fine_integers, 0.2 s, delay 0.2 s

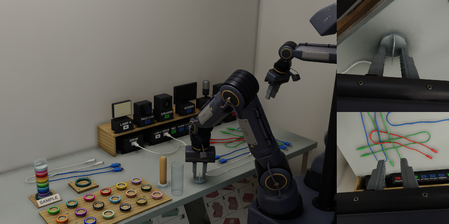R 407 -198 1047, 31 0 -95, 0 100 0, 25. L 350 267 827, 10 -9 -99, 65 76 0, 24. Base. Camera -703 1240 1593, 74 -58 -34, -61 -79 0
40687,-19843,104739,12,28249,41,2468,35020,26715,82726,10385,28280,-698,2387,0,0,0

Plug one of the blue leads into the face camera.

40688,-19840,104741,14,28245,49,2468,34989,26743,84088,10375,28277,-671,2387,21,2,-4
